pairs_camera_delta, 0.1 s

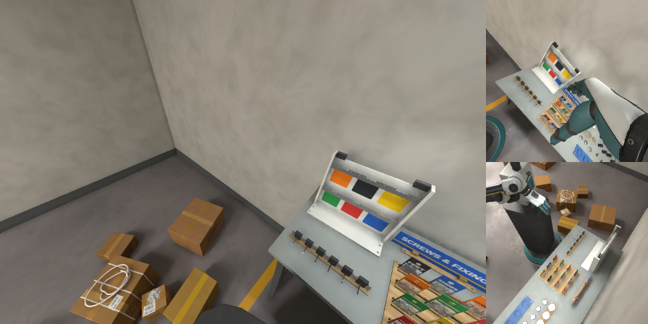R 349 118 167, 0 80 60, 43 -54 72, 96, tips 15 -12 123, 21 106 124, 4 106 125, -13 107 122, -28 104 102. Base. Camera 751, 0 -80 -60

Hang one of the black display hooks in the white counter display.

position x=+1 y=+0 z=+1 rotation rx=+0.0 ry=+0.0 rz=+0.1 | base forward=+14 left=+40 turn_left=+1.8
